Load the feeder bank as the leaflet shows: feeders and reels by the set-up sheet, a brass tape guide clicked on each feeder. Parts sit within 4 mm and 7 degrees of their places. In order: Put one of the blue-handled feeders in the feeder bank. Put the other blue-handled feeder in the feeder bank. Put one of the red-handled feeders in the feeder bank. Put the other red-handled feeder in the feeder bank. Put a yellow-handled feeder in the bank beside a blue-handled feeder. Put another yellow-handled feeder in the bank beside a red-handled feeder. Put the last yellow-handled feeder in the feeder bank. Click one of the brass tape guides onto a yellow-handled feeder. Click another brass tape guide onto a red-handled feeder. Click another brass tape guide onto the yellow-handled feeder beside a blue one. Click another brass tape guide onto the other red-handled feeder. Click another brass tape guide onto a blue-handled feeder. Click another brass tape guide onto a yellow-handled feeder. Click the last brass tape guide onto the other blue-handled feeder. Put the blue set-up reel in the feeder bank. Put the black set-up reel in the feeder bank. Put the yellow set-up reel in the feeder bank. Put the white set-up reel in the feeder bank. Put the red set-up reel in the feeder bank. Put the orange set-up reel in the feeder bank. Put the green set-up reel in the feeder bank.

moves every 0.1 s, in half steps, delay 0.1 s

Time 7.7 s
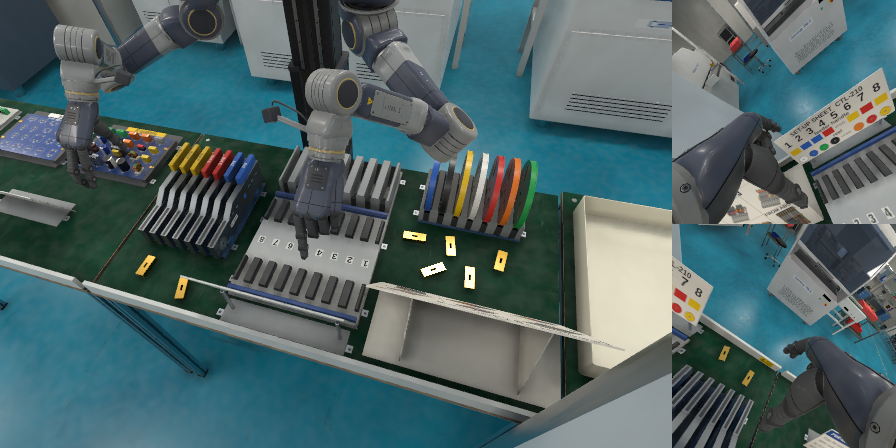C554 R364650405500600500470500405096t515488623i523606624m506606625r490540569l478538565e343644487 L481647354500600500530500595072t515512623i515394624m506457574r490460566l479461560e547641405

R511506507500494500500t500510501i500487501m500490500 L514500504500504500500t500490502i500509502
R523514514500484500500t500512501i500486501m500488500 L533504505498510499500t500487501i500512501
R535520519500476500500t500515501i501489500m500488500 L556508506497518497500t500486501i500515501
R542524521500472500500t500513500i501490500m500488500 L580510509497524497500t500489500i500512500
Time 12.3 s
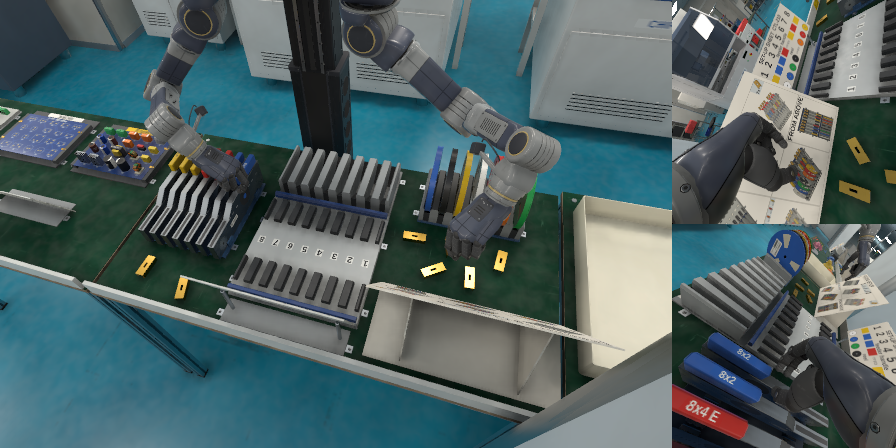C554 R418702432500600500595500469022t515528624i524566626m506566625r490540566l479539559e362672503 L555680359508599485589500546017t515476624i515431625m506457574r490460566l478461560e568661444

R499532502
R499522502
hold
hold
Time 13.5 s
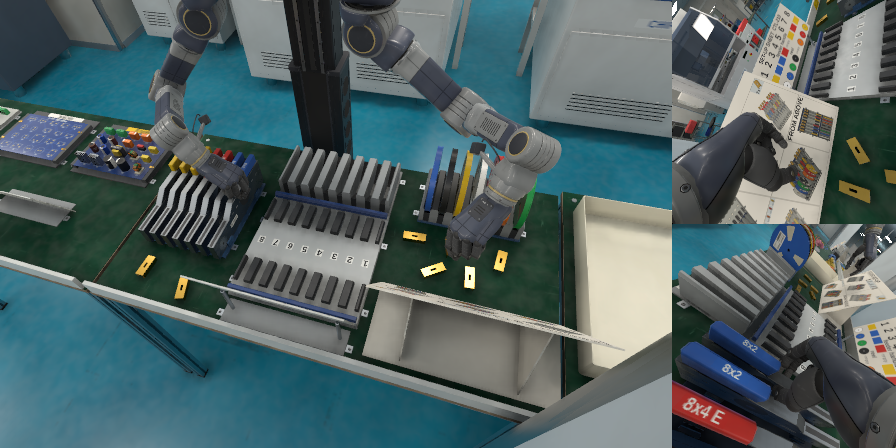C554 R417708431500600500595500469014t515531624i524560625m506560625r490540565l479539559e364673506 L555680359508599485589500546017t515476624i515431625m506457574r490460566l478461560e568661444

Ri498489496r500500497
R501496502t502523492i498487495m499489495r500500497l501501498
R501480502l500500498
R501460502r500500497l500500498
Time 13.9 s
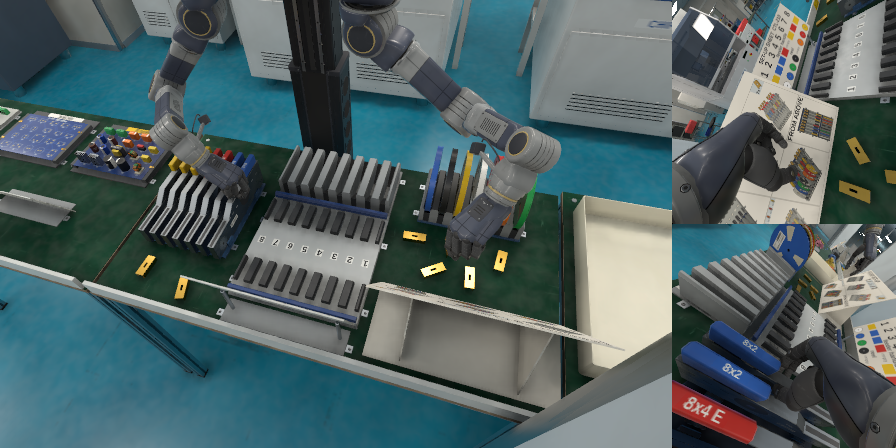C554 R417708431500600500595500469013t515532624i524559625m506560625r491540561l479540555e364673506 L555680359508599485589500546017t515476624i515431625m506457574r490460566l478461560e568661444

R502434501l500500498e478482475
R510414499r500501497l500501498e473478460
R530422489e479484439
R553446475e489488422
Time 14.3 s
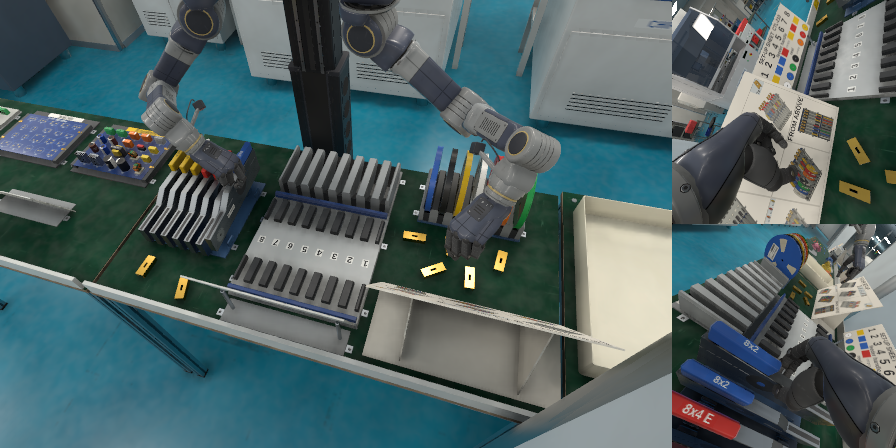C554 R419694431500600500595500469013t515532624i524559625m506560625r491541558l479540553e360670501 L554680359508599485589500546017t515476624i515431625m506457574r490460566l478461560e568660444

R574472463r499501499l500501499e501492410
R586490453e514494402
R594496450e526494400
R594498452r500501499l500501499e533490402
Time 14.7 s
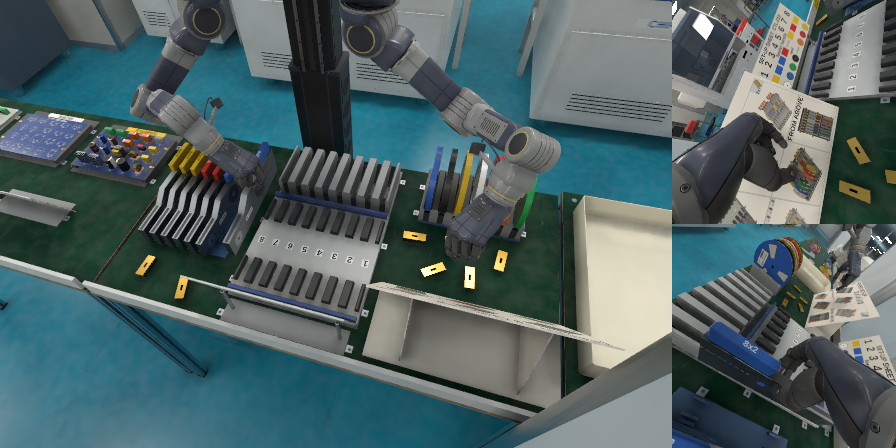C554 R435690421500600501595501469013t515532624i524559625m506560625r490542557l478541552e361668481 L554680359508599485589500546017t515476624i515431625m506457574r490460566l478461560e568661444

R594496452498502499500e540486406
R592496451e546482411
R592496451e553478415
R592496451e559476421
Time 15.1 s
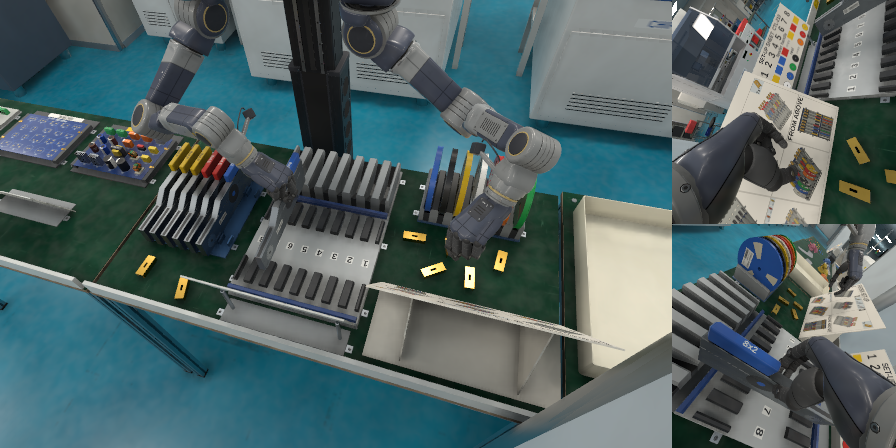C554 R456691411500600501595501469013t515532624i524559625m506560625r490542556l478542551e370665460 L555680359508599485589500546017t515476624i515431625m506457574r490460566l478461560e568661444

R594494450e565474426
R591494449e571472432
R591496449e575470439
R589496450e577466445
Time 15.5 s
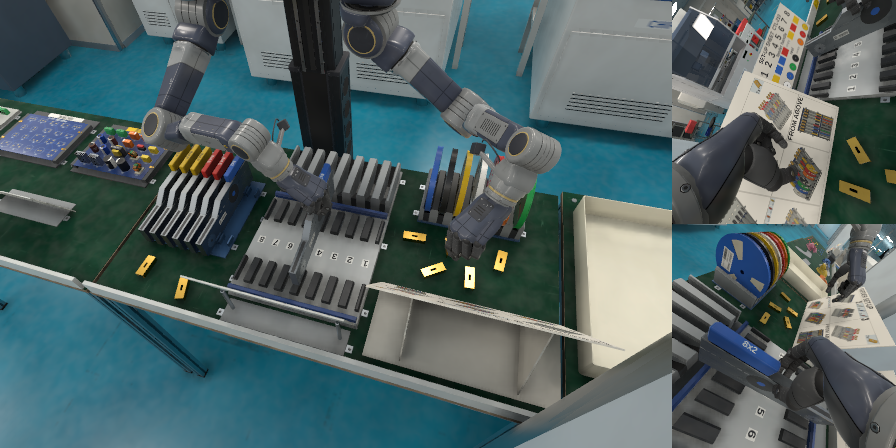C554 R477691400500600501595501469013t515532624i524559625m506560625r490542556l478542551e384660444 L555680359508599485589500546017t515476624i515431625m506457574r490460566l478461560e568661444

R581498452e576470456
R571506459e570476470
R544522474e548492487
R517530486e523504499
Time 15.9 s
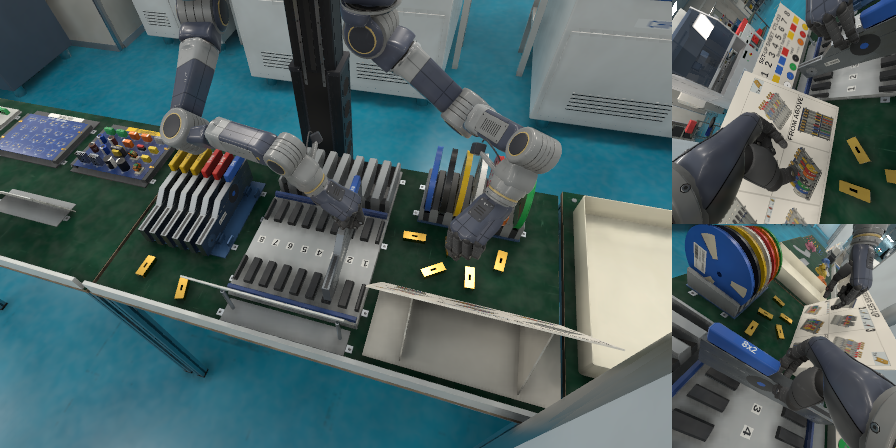C554 R495694390500600501595501469013t515532624i524559625m506560625r490542556l478542551e401654434 L555680359508599485589500546017t515476624i515431625m506457574r490460566l478461560e568661444

R500520494e507506502
R495502497e502500499
Rt504523491r500501499e499498498
hold
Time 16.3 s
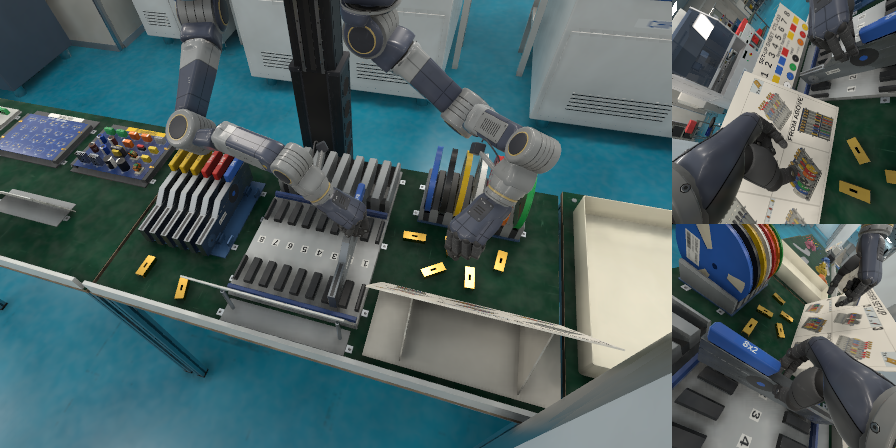C554 R496699389500600500595500469013t515532624i524559625m506560625r490542556l478542551e404655435 L554680359508599485589500546017t515476624i515431625m506457574r490460566l478461560e568661444

hold
hold
hold
hold
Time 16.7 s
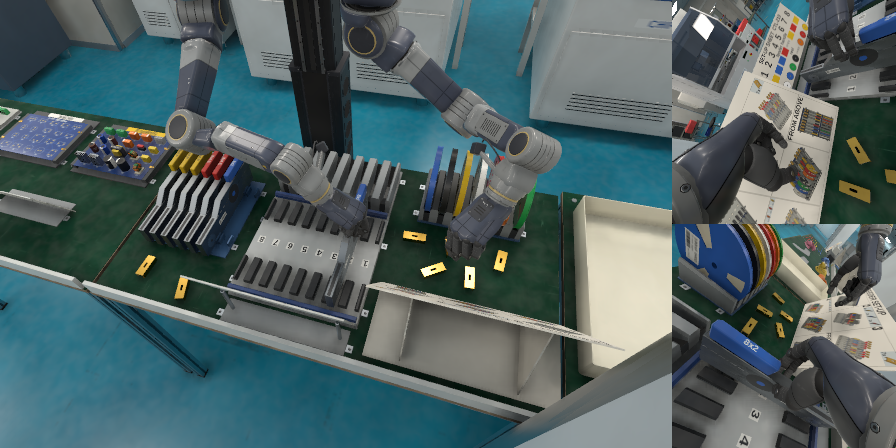C554 R496699389500600500595500469013t516532624i524559625m506559625r490543555l478542551e404655435 L555680359508599485589500546017t515476624i515431625m506457574r490460566l478461560e568661444

hold
hold
R499490502
hold
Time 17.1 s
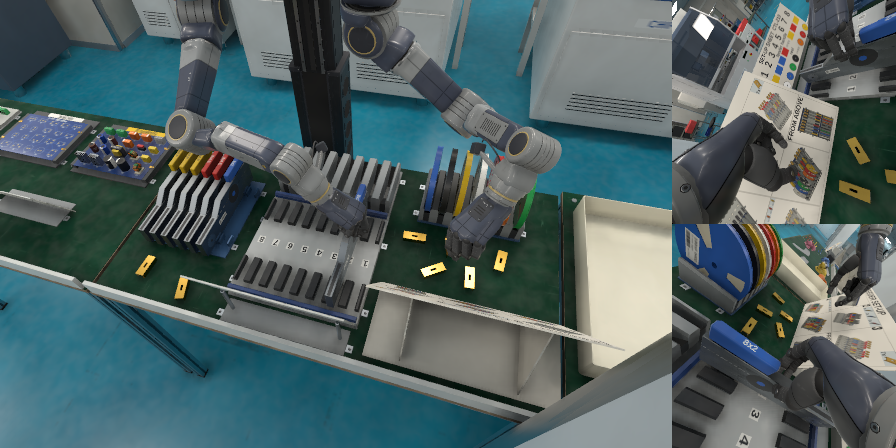C554 R496699389500600500595500469013t516532624i524559625m506559625r490543555l478542551e404655435 L555680359508599485589500546017t515476624i515431625m506457574r490460566l478461560e568661444

hold
hold
R499496504
R499498504498498499500
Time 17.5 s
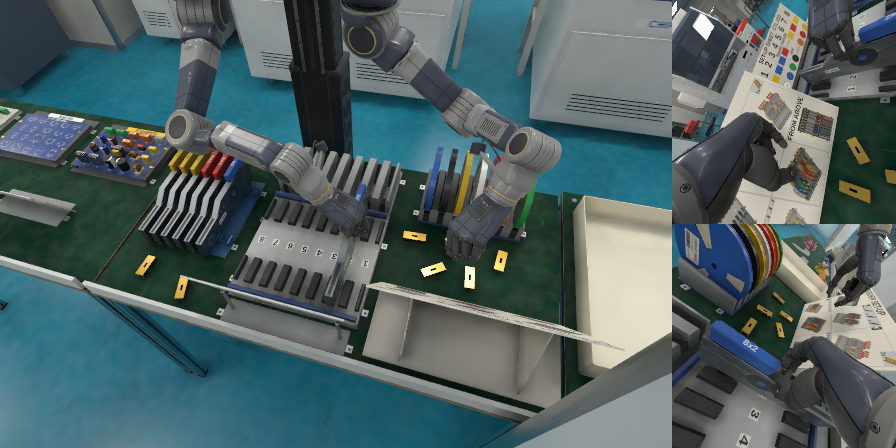C554 R496698389500600500595500469013t516532624i524559625m506559625r490543555l478542551e404655435 L555680359508599485589500546017t515476624i515431625m506457574r490460566l478461560e568661444

R499508504
R499514504498500501500
R499520504
R499518502
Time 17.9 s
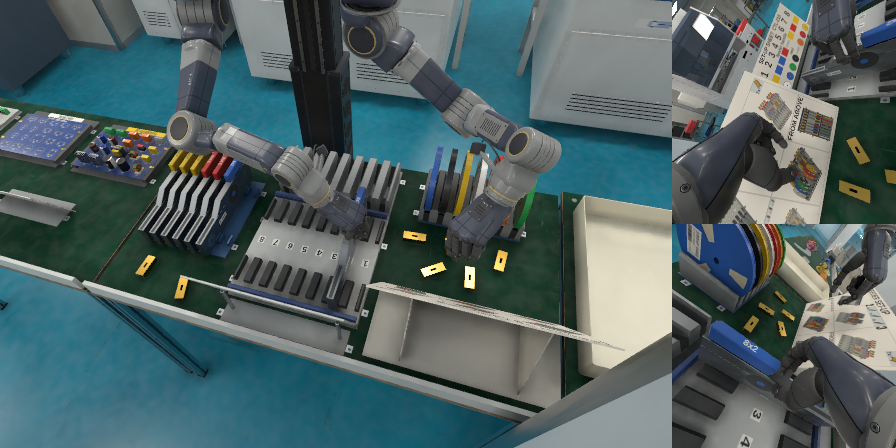C554 R496702389500600499595499469013t516532624i524559625m506559625r490543555l478542551e404657436 L555680359508599485589500546017t515476624i515431625m506457574r490460566l478461560e568661444

hold
R499500504
hold
hold
R499498504t501518494i498491497m500492497
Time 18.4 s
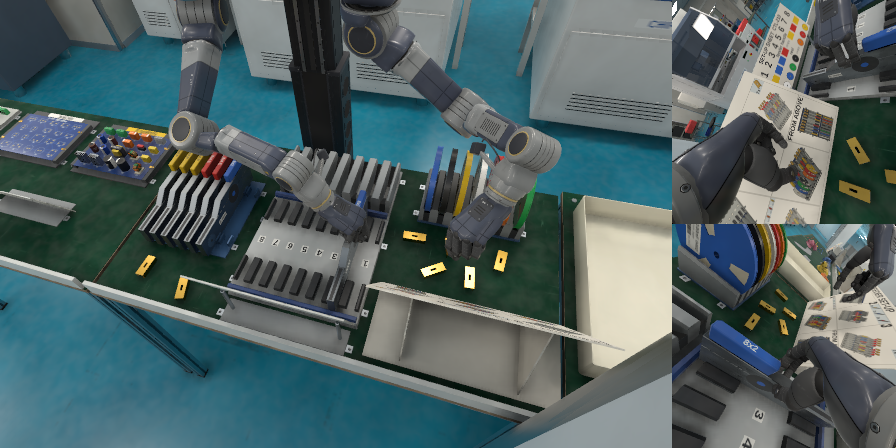C554 R496704389500600499595499469013t516532624i524559625m506559625r490543555l478542551e404658436 L555680359508599485589500546017t515476624i515431625m506457574r490460566l478461560e568661444

R499494504t500506498i499497499m500497499
R499490504t500499500i500501500m500501500
R499482502t500498500i500502500m500502500
R497470503t500497500i500503500m500503500
R493462504i500503500m500504500
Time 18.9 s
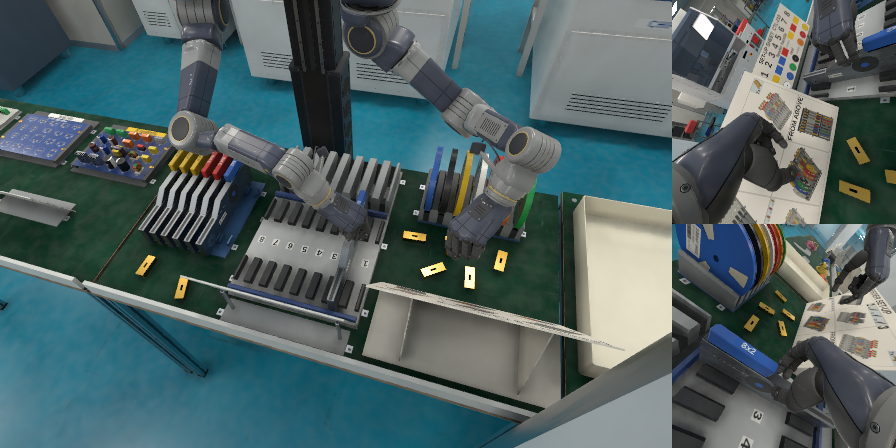C554 R496702389500600498595499469017t515529624i524561625m507561625r490543555l478542551e404657436 L555680359508599485589500546017t515476624i515431625m506457574r490460566l478461560e568661444

R479454513t500499500i500503500r500498502l500499502e479484494
R461454522r500499503l500499503e461490502
R437470534i500502500m500501500r500498507l501498506e441508518 L497498503
R417490544l500499504e427524535
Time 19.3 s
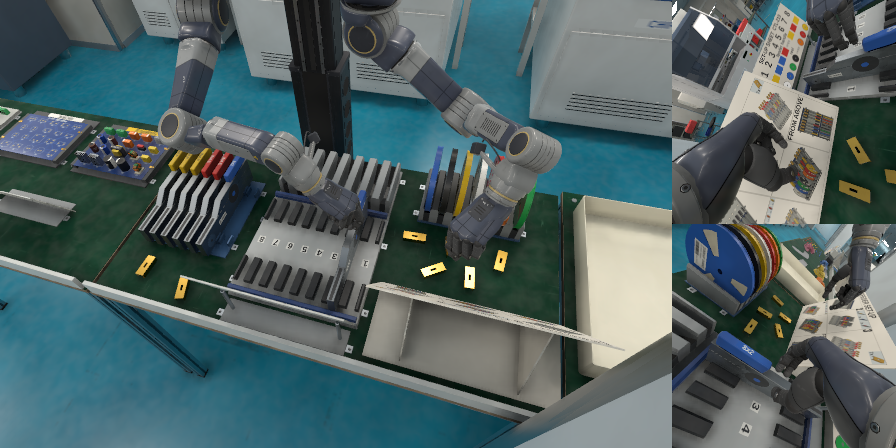C554 R490693392500600498595499469022t515528624i524564625m507565625r490542558l478541553e399655435 L555680359508599485589500546017t515476624i515431625m506457574r490460566l478461560e568661444

R406498550r500499503l500500502e423530549
R405500552i499500500r500500502l500500502e425528556
R405500552r500500502
R405500552
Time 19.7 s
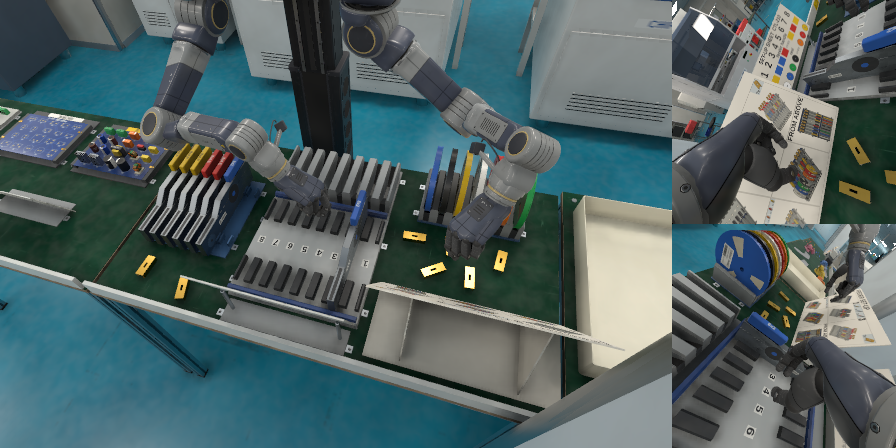C554 R470692402501600498595499469023t515528624i524565625m507565625r490540563l478540557e383661446 L554680359508599485589500546017t515476624i515431625m506457574r490460566l478461560e568661444

R405500552r500500502l500500501
R403500551e444518578
R403502551504498501500e448512583
R403502553l501499501e456512587
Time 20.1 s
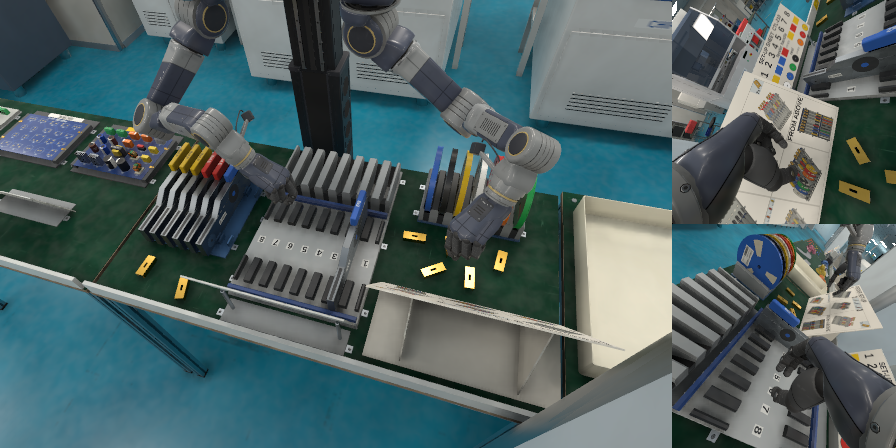C554 R450692413501600498595499469022t515528624i523565625m507565625r490540565l478540559e369667463 L555680359508599485589500546017t515476624i515431625m506457574r490460566l478461560e568661444

R405500552502500501500e463510591
R405500552e470508593
R405500550e477502595
R405502550e483498593
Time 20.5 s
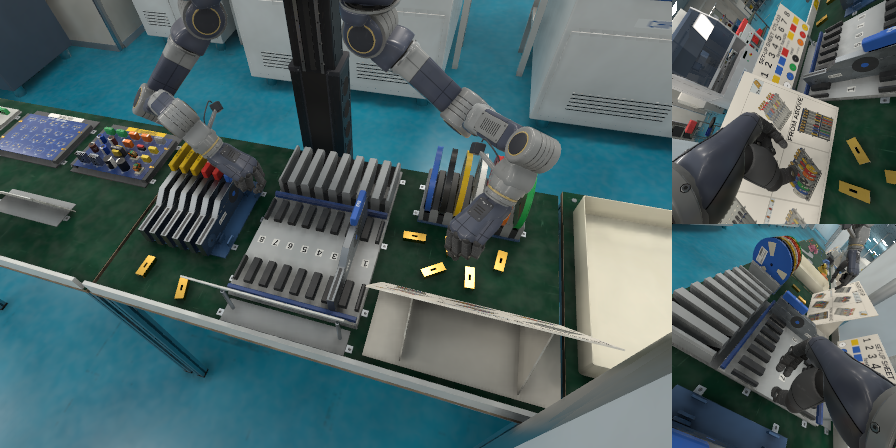C554 R429692424501600499595499469022t515528624i523565625m507565625r490540566l479539559e361669484 L555680359508599485589500546017t515476624i515431625m506457574r490460566l478461560e568661444

R408504549
R417510544
R442530530
R468550518
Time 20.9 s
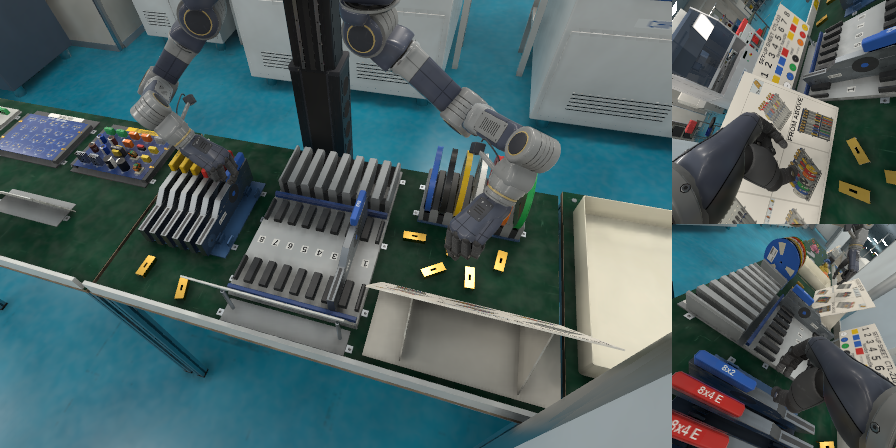C554 R411694433501600499595499469022t515528624i523565625m507565625r490540566l479539559e360669504 L554680359508599485589500546017t515476624i515431625m506457574r490460566l478461560e568661444

R486550509
R495540504
R499534502
R499532502
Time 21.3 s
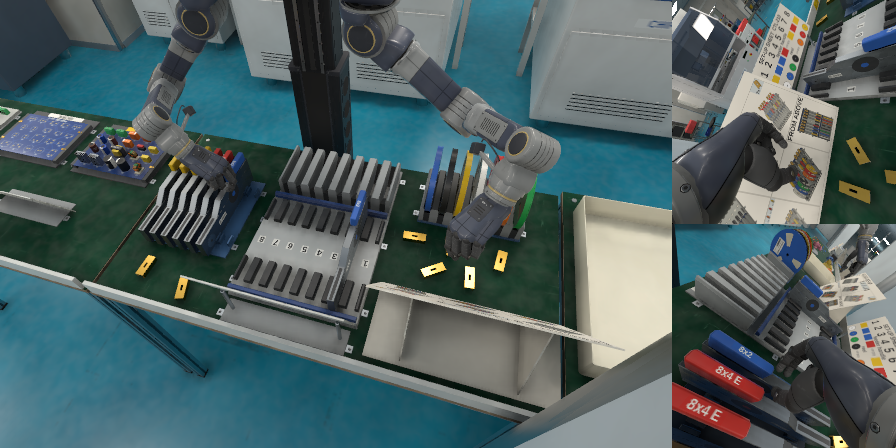C554 R409704434500600500595500469022t515528624i523565625m507565625r490540566l479539559e363672510 L554680359508599485589500546017t515476624i515431625m506457574r490460566l478461560e568661444

R501518502
R499506502
Rt499499500
hold
Rt499503500i500496500m500496500
R499502502t500503500i500495500m500495500
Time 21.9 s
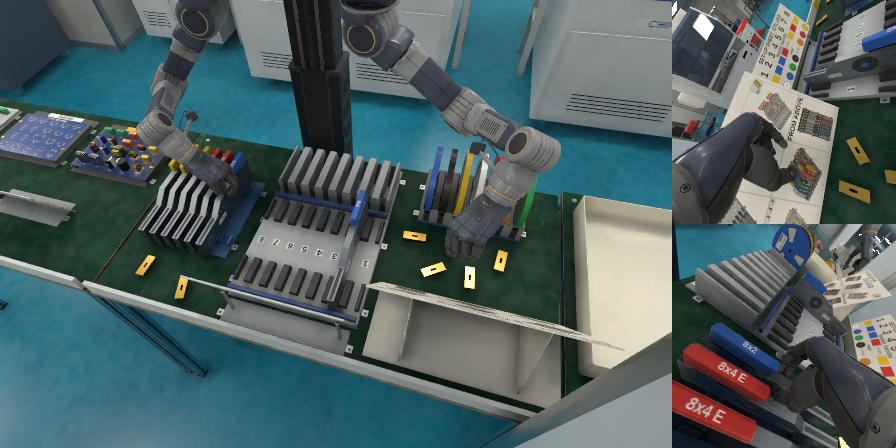C554 R409707434500600500595500469021t515529624i523565625m507565625r490540566l479539559e365673512 L555680359508599485589500546017t515476624i515431625m506457574r490460566l478461560e568661444

R499504502t500503500i500495500m500495500
R501504502t500498500i500495500
Rt501507498i500496499m499496498
Rt502517495i499493497m499493496r500500497l500500498
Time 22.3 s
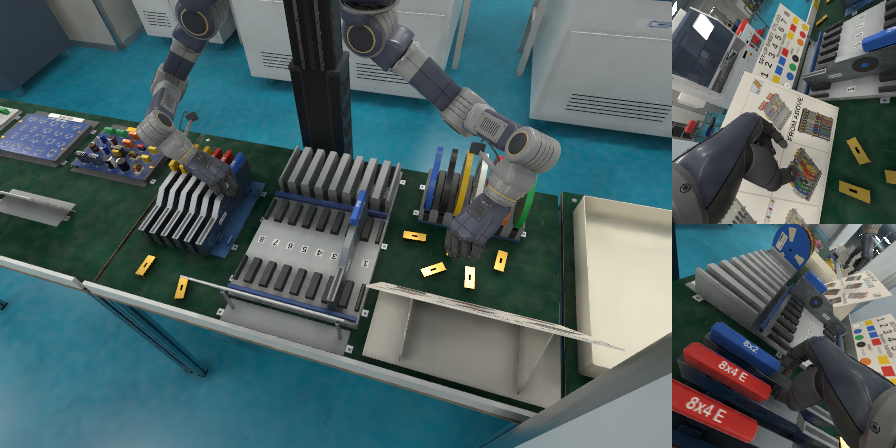C554 R409708434500600500595500469015t515530624i524561626m507561626r490540566l479539559e365673512 L554680359508599485589500546017t515476624i515431625m506457574r490460566l478461560e568661444

Rt503525491i498490496m499490495
Ri498490496r500500497l501500497
Ri498489496m500490496r500500497
Rt502522492l501501498
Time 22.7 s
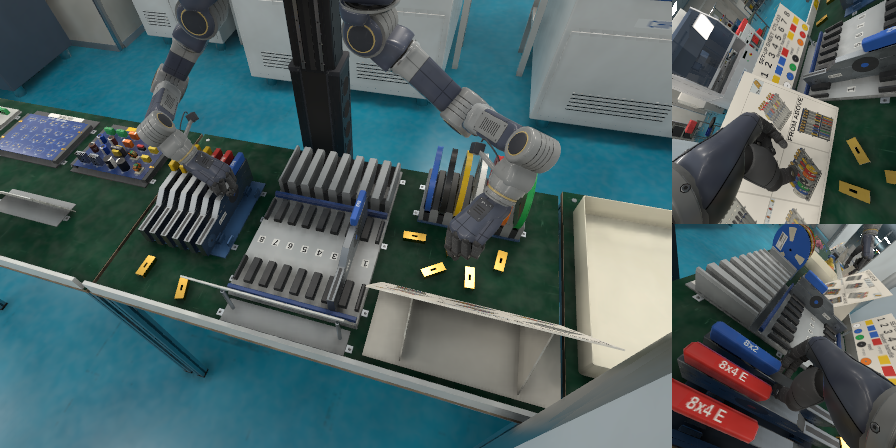C554 R409708435500600500595500469013t515533624i523560625m506560625r490540563l479539557e365673512 L554680359508599485589500546017t515476624i515431625m506457574r490460566l478461560e568661444

R499496502r500500497l500500498
R499482502
R501462502m499489495r500500497l500500498
R504434501
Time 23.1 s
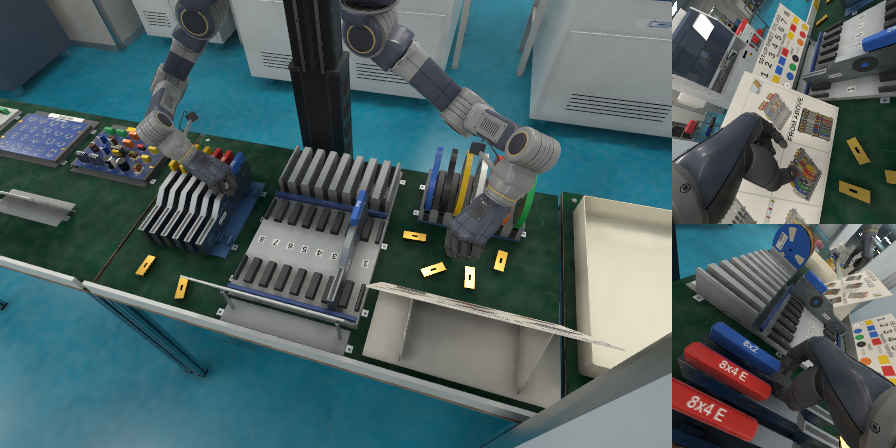C554 R409707434500600500595500469013t515533624i523560625m507560625r491540560l479539554e364673512 L554680359508599485589500546017t515476624i515431625m506457574r490460566l478461560e568661444

R510414497500500500500e467478462
R527422487r499501498l500501498e468480445
R549446476e480488429
R572472463e493494416
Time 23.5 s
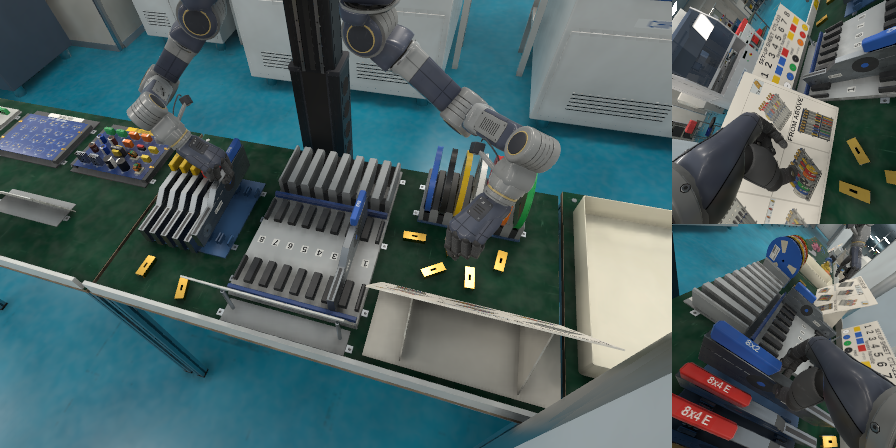C554 R411692433500600500595500469013t515533624i523560625m507560625r490540557l479540553e359669504 L554680359508599485589500546017t515476624i515431625m506457574r490460566l478461560e568661444

R586488455r500502499l500501499e503500409
R592496453e514498404
R594498452e520494402
R594496450e526490402
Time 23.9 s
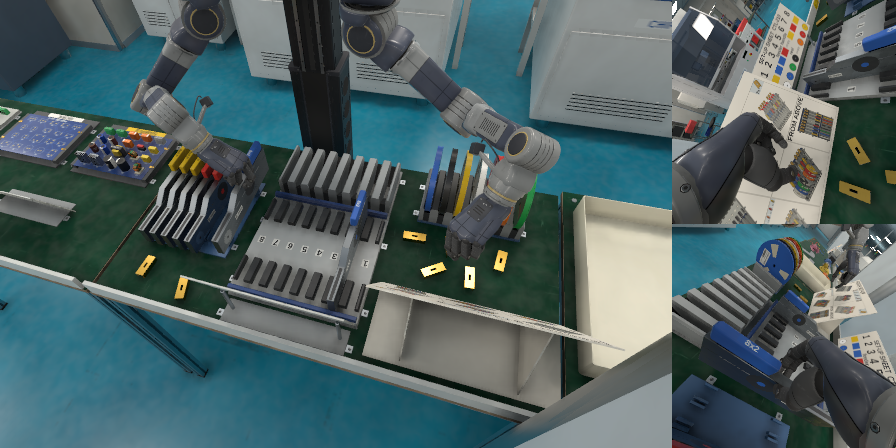C554 R429690423500600501595500469013t515533624i523560625m507560625r490542556l478541551e360668484 L554680359508599485589500546017t515476624i515431625m506457574r490460566l478461560e568661444

R592496451e536488405
R592496451e543484409
R592496451e549480414
R592496451e554478418
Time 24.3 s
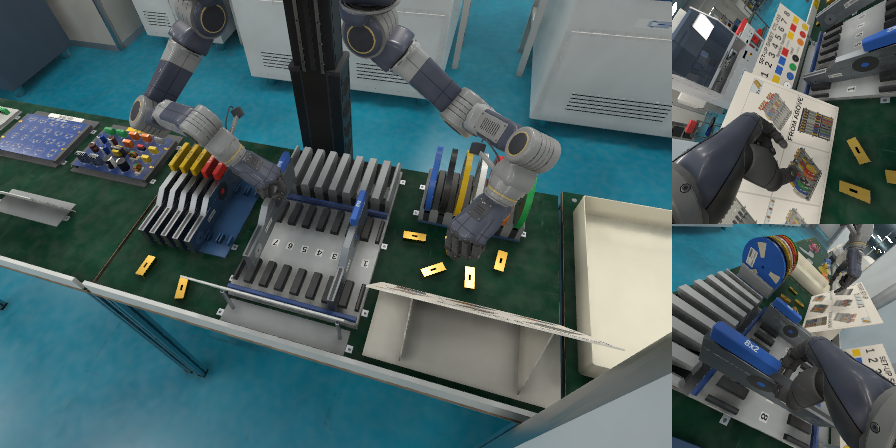C554 R449690412500600501595501470013t515533624i523560625m507560625r490543556l478541551e368666463 L555680359508599485589500546017t515476624i515431625m506457574r490460566l478461560e568661444

R591496449e558476424
R589494450e564474428
R587494450e569472437
R582500454e568474448
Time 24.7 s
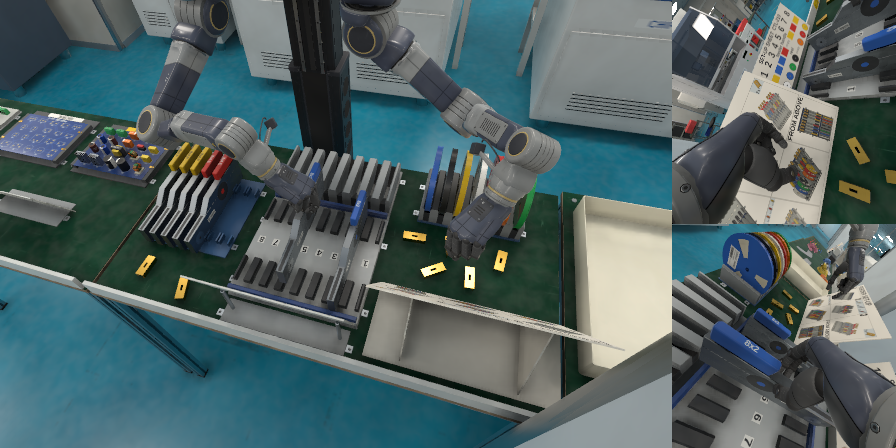C554 R470691401500600501595501470013t515533624i523560625m507560625r490543556l478541551e381661446 L555680359508599485589500546017t515476624i515431625m506457574r490460566l478461560e568661444

R571508459e562480462
R544522474e540494481
R517530486e518506499
R499520496e506508505
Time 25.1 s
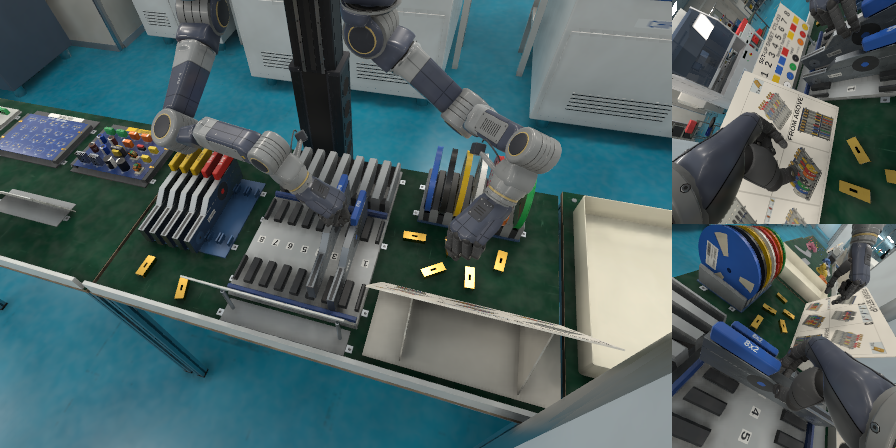C554 R486695393500600501595501469013t515533624i523560625m507560625r490543556l478541551e394657438 L555680359508599485589500546017t515476624i515431625m506457574r490460566l478461560e568661444

R496502499e501500502
Re499496498
hold
hold
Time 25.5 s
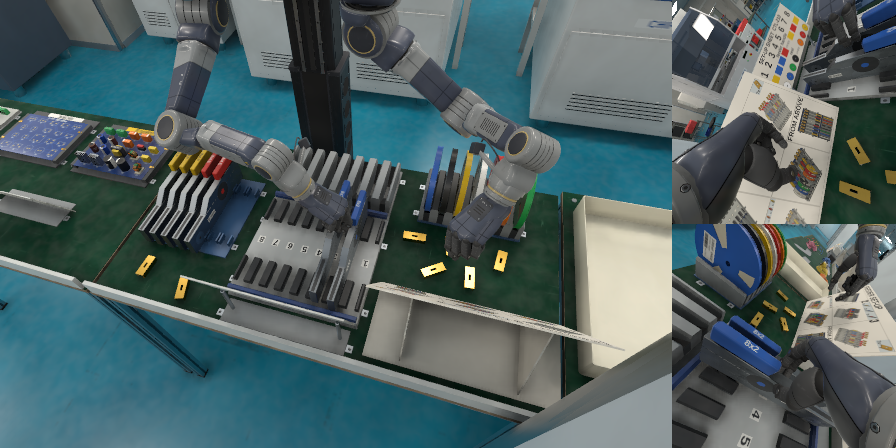C554 R486698392500600500595500469013t515533624i523560625m507560625r490543556l478541551e395658438 L554680359508599485589500546017t515476624i515431625m506457574r490460566l478461560e568661444

hold
hold
R497494503498500499500
hold
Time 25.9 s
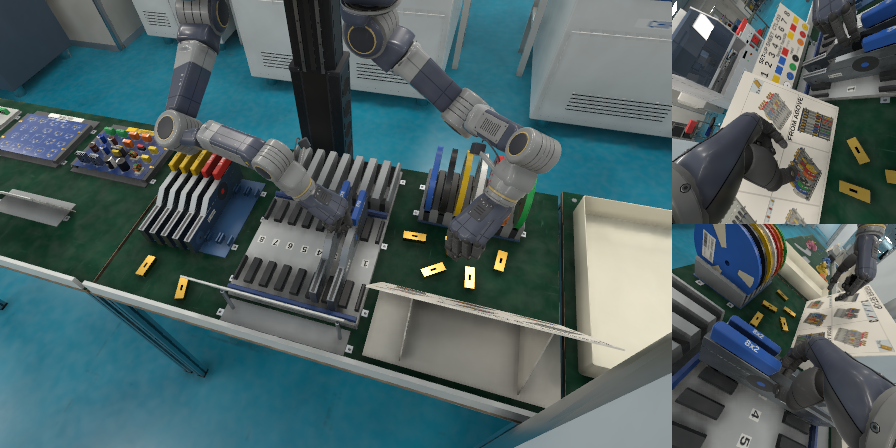C554 R486698392500600500595500469013t515533624i523560625m507560625r490543556l478541551e395658438 L555680359508599485589500546017t515476624i515431625m506457574r490460566l478461560e568661444

R499496502495502497500
R499498502495502497500
R497508503
R499516502
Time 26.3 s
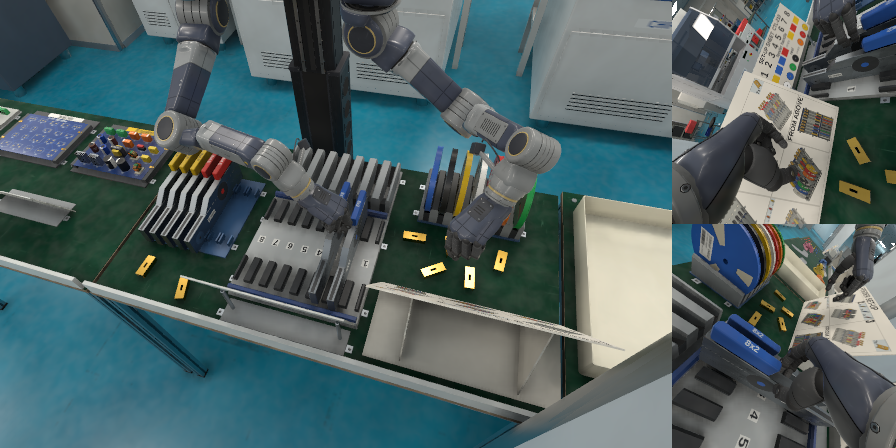C554 R486699392502600497595498468013t515533624i523560625m507560625r490543556l478541551e394659440 L555680359508599485589500546017t515476624i515431625m506457574r490460566l478461560e568661444

R499520502
R499516504
R496508501498500501500
hold
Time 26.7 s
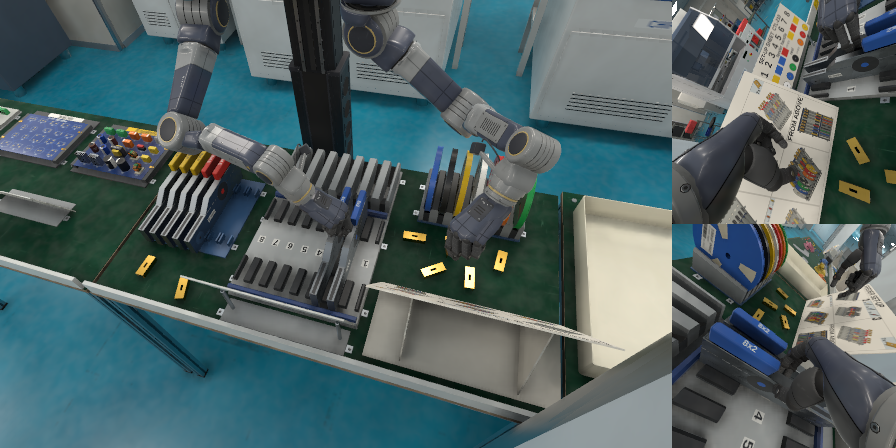C554 R486703392502600497595497469013t515533624i523560625m507560625r490543556l478541551e394661441 L555680359508599485589500546017t515476624i515431625m506457574r490460566l478461560e568661444

hold
hold
R498500501t501517494i499492497m499492496
R498498501t500506498i500497499m500497499
R499492502t500499500i500501500m500501500
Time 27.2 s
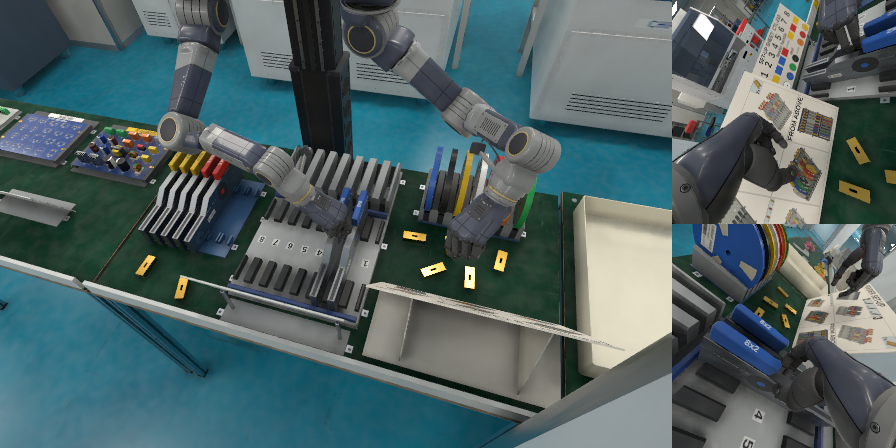C554 R486704392502600497595497469013t515532624i524560625m506560625r490543556l478541551e394662441 L555680359508599485589500546017t515476624i515431625m506457574r490460566l478461560e568661444

R499484502t500498500i500502500m500502500
R499470502t500497500i500503500m500503500
R495462506m500503500
R481454514i500502500r500499502l500499501e479484494
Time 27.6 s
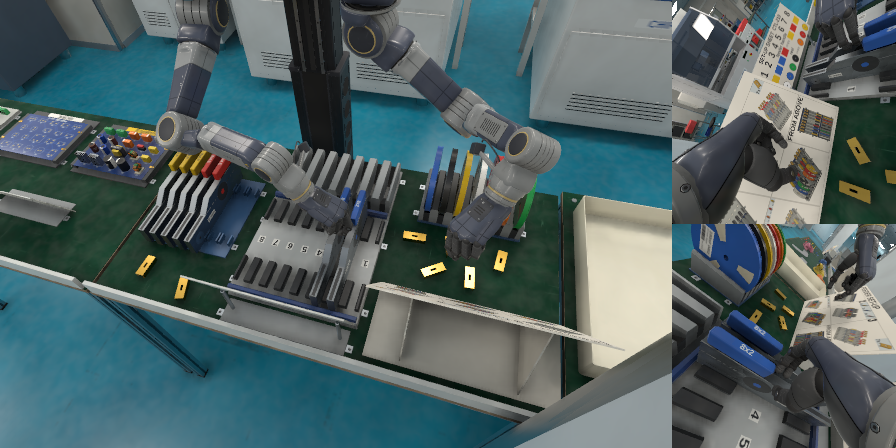C554 R486700392502600497595497468019t515529624i524563625m507563625r490543556l478541551e394661440 L555680359508599485589500546017t515476624i515431625m506457574r490460566l478461560e568661444

R463454522i500502500r500499504l500499503e463488503
R437470534m500501500r500497505l500500505e449504524
R417488544r500499506l500500504e437520547
R408498549e434526558
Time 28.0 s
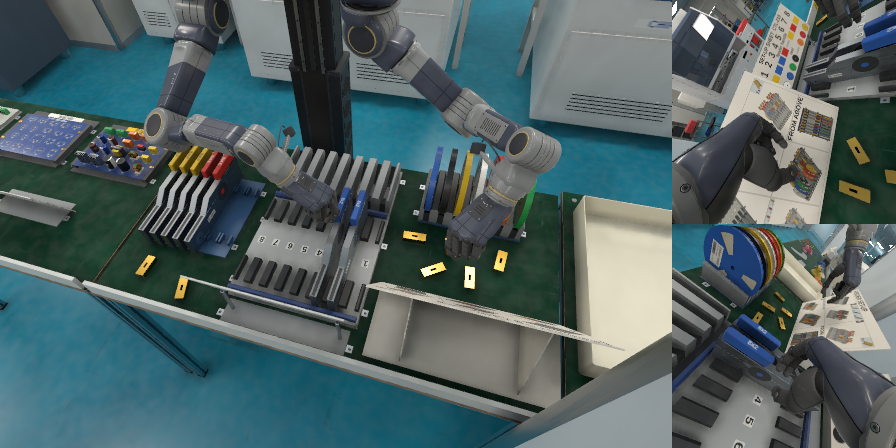C554 R476692397502600496595497468022t515528624i524565625m507565625r490540560l478541555e387659442 L555680359508599485589500546017t515476624i515431625m506457574r490460566l478461560e568661444

R407500552502500501500r500501503l500500502e436524566
R407500552r500500502e443522572
R407500552502498501500r500500502l500500502e446520577
R405502552l501498503e451518580
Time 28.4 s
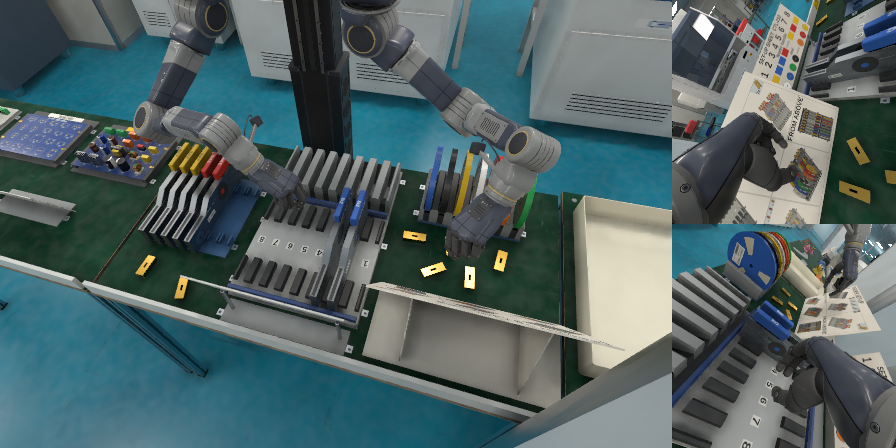C554 R456692408502600497595498468022t515528624i524565625m507565625r490540565l478541557e373665457 L554680359508599485589500546017t515476624i515431625m506457574r490460566l478461560e568661444

R405500550r500500501e457514584
R405500550502500501500l501499501e464510586
R405500552e469506589
R405502552502498501500
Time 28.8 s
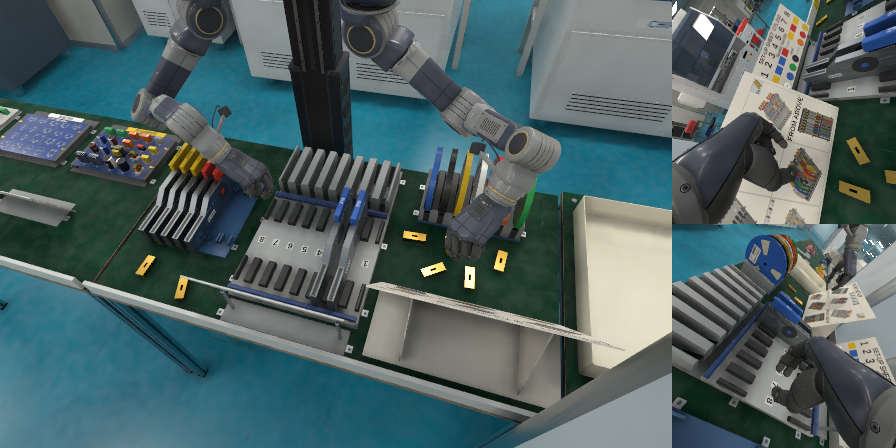C554 R435692418501600498595498468022t515528624i524565625m507565625r490540566l479539560e363669477 L554680359508599485589500546017t515476624i515431625m506457574r490460566l478461560e568661444

R405502550
R405500550502500501500
R406500550
R412504548502498501500
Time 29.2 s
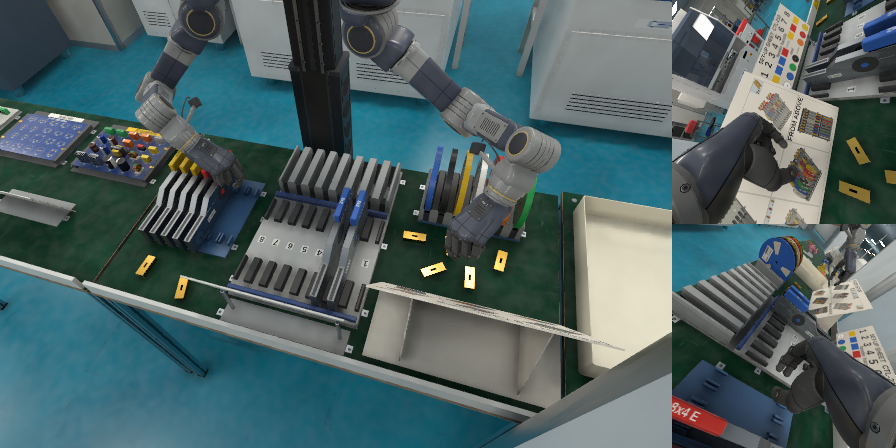C554 R415692429501600498595498468022t515528624i524565625m507565625r490540566l479539560e359670497 L554680359508599485589500546017t515476624i515431625m506457574r490460566l478461560e568661444

R421512543504498501500e497486564
R444532530
R469548516
R488548508
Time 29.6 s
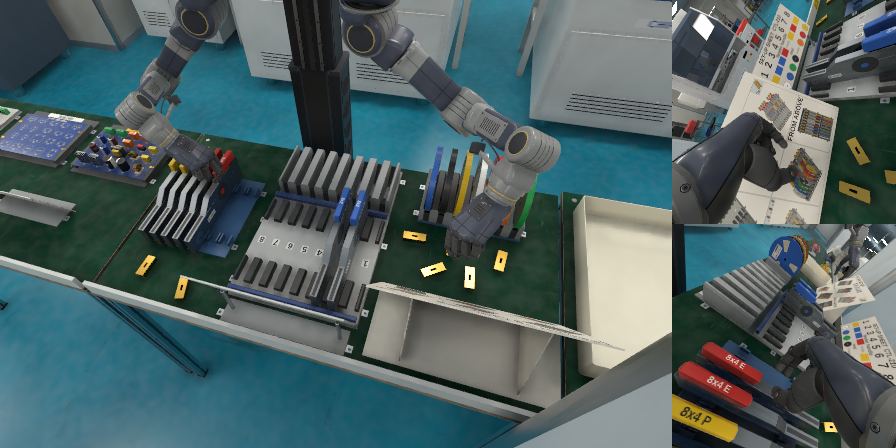C554 R401697437501600500595499469022t515528624i524565625m507565625r490540566l479539560e360668512 L554680359508599485589500546017t515476624i515431625m506457574r490460566l478461560e568661444

R497540503
R499536502
R501530502
R499518502
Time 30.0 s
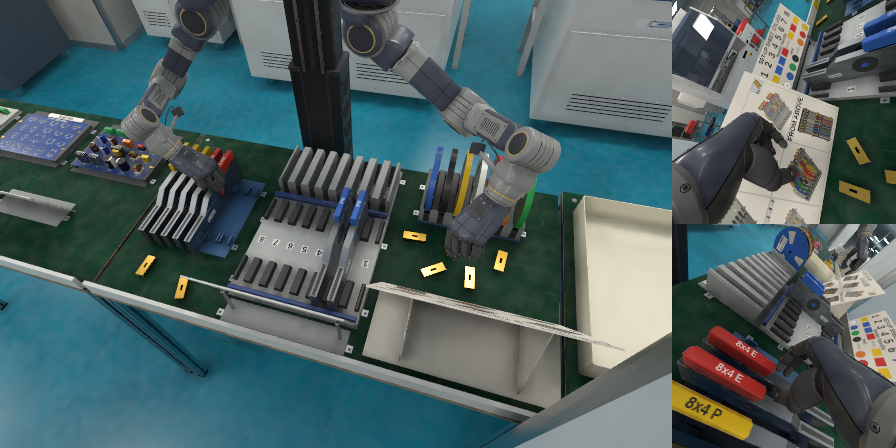C554 R400706437501600500595499469022t515528624i524565625m507565625r490540566l479539560e364671515 L554680359508599485589500546017t515476624i515431625m506457574r490460566l478461560e568661444

R499506502
Rt500499501
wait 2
Rt499498500
hold
R498502501t499497500
hold
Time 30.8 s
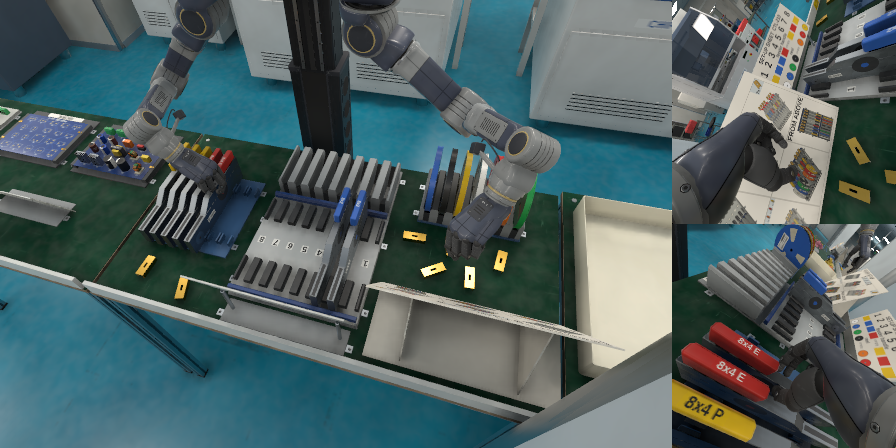C554 R400707437501600500595499469021t515529624i524565625m507565625r490540566l479539560e364671516 L554680359508599485589500546017t515476624i515431625m506457574r490460566l478461560e568661444

hold
hold
R499502502t500504500i500495500m500495500
R499504502
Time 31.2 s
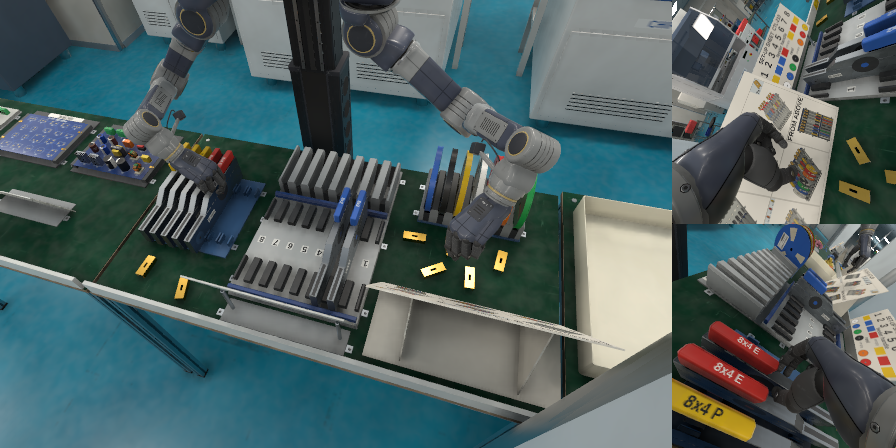C554 R400707437501600500595500469022t515528624i524565625m507565625r490540566l479539560e364671515 L554680359508599485589500546017t515476624i515431625m506457574r490460566l478461560e568661444

R501504502t500504500i500495500m500494500
Rt500499500i500499500m500499500
Rt501509498i499496499m499496498r500500499l500500499
R499502502t502518494i498492497m499492496r500500497l500500497
Rt503524491i498489496m499489495l501500497
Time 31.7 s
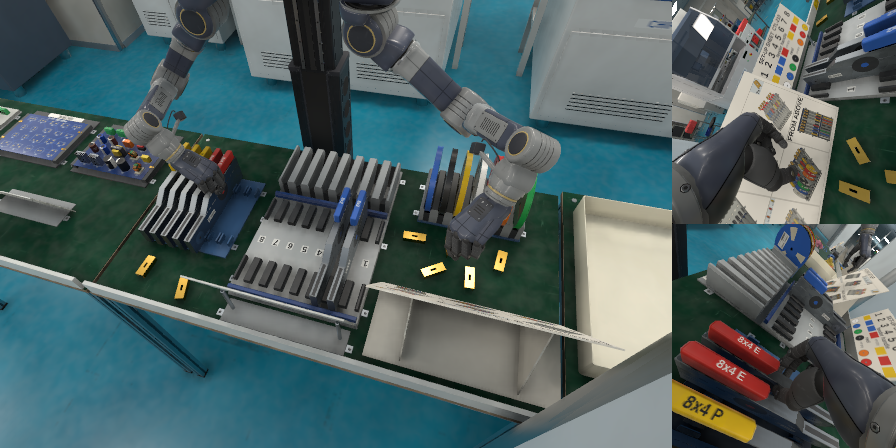C554 R400708437500600500595500469014t515532624i524561625m506561625r490540565l479539559e365671515 L554680359508599485589500546017t515476624i515431625m506457574r490460566l478461560e568661444

Rr500500497
Rt503523491i498489496m499488495r500500497l501501498
R501498502l500500498
R501482502r500500497l500500498
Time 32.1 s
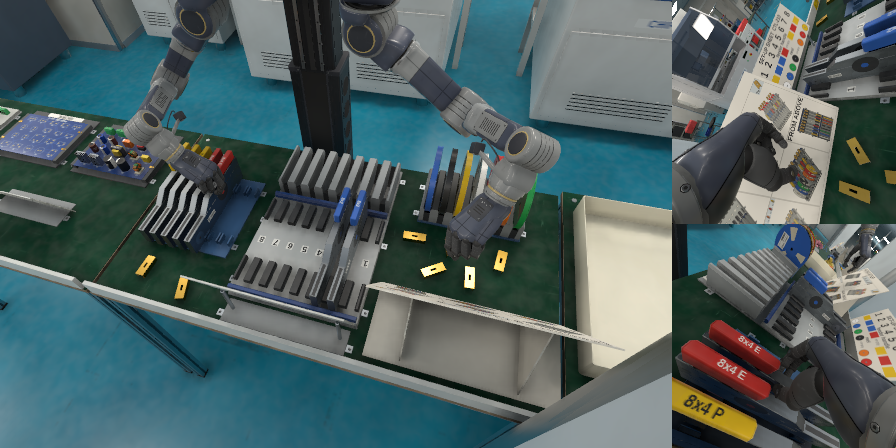C554 R400708437501600500595499469012t515533624i523560625m506560625r490540561l479540556e365672516 L554680359508599485589500546017t515476624i515431625m506457574r490460566l478461560e568661444

R501462502l500500498
R502436501498500501500i499488496r500501497l500501498
R508416500
R526422490
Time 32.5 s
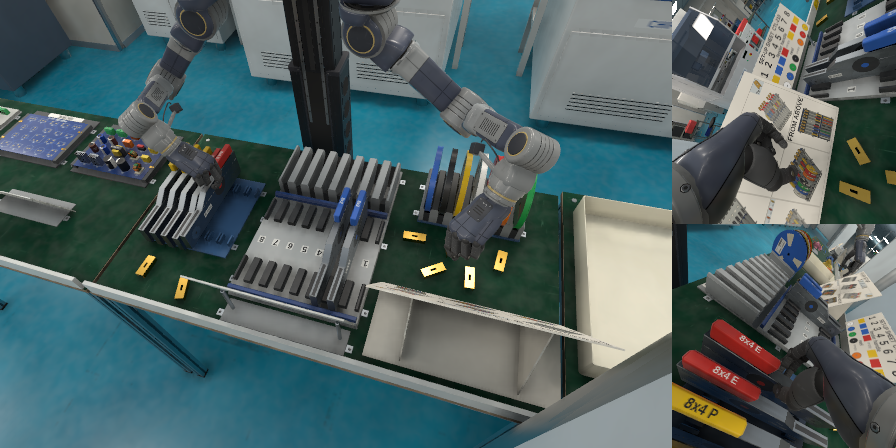C554 R400699436500600500595500469013t515533624i523561625m505560626r490541558l479540553e363670514 L554680359508599485589500546017t515476624i515431625m506457574r490460566l478461560e568661444

R549444476t502523491r499501498l500501498e474486441
R570470464e484494428
R585488455e495500416
R592496453r500502499e503502409
